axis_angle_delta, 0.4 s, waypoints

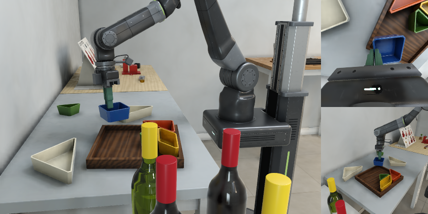R 581 130 112, -5 9 -99, -43 90 10, 3. Base. Camera 533 1152 416, -12 -95 -30, -99 13 0

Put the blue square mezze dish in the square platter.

position: -7.3 3.6 -0.9; rotation: 0.01 0.03 1.00 13.0; gripper: 0.0
base: 0.0 0.0 0.0
